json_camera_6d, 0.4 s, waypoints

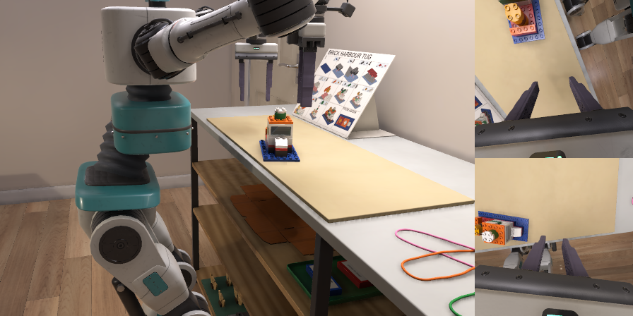R 151 -132 971, -1 95 30, 2 30 -95, 38. L 56 -194 1370, -1 96 29, -100 -1 -1, 70. Base. Camera 1204, 1 -96 -29
{"right": {"position": [0.151, -0.132, 0.971], "rotation": [1.000, 0.007, 0.019, 0.016, 0.302, -0.953], "gripper": 0.038}, "left": {"position": [0.056, -0.194, 1.370], "rotation": [0.006, 0.293, -0.956, -1.000, -0.009, -0.009], "gripper": 0.070}, "base": [0.000, 0.000, 0.000]}

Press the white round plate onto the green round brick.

{"right": {"position": [0.154, -0.122, 0.958], "rotation": [1.000, 0.008, 0.020, 0.017, 0.290, -0.957], "gripper": 0.038}, "left": {"position": [0.056, -0.194, 1.371], "rotation": [0.006, 0.294, -0.956, -1.000, -0.010, -0.010], "gripper": 0.070}, "base": [0.000, 0.000, 0.000]}
